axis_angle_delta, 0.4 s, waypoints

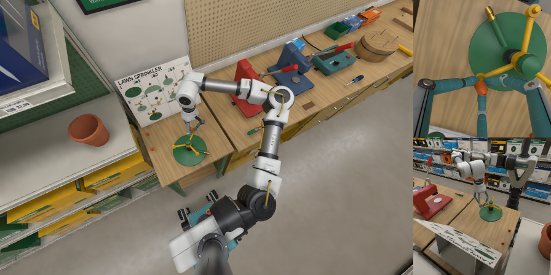R 496 -166 104, -3 3 -100, 19 98 2, 8, tips 0 -12 198, 8 5 197, -8 5 198. Camera 92 -36 906, 37 -20 -91, -48 -88 0

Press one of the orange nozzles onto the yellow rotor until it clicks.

position: 0.0 0.0 -0.8; rotation: -0.72 -0.64 0.27 0.1; gripper: 0.0; thumb: 0.0 0.8 -0.2; index: -1.0 -0.6 -0.3; middle: 1.1 -0.6 -0.4
